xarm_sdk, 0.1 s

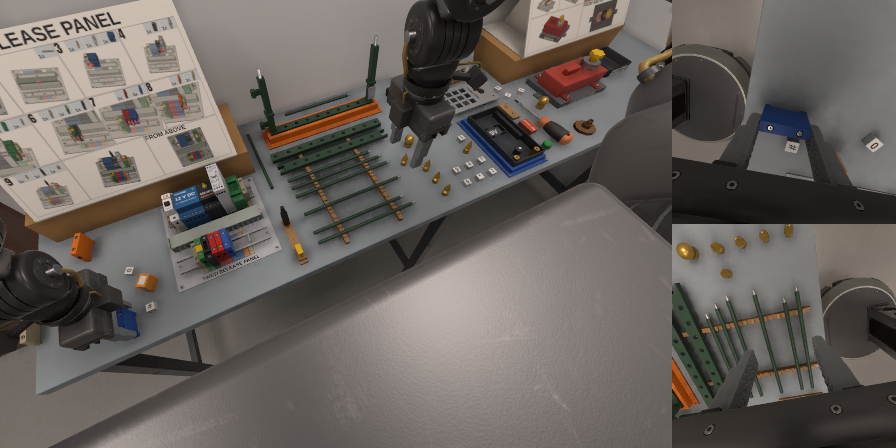R 401 -320 975, 0 0 -100, -100 -1 0, 59. L 374 278 830, 0 0 -100, 100 2 0, 49. Base. Camera 109 -29 1388, 43 -21 -88, -44 -90 0
right.set_servo_cartesian([401.2, -320.1, 975.3, 179.8, 0.3, -89.2])
right.set_gripper_position(459)
left.set_servo_cartesian([374.1, 278.1, 830.4, -179.8, 0.0, 90.9])
left.set_gripper_position(377)
base.move(0.0, 0.0, 0.0)

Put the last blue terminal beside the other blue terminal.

left.set_servo_cartesian([374.4, 277.4, 845.7, -179.8, 0.0, 91.0])
left.set_gripper_position(277)
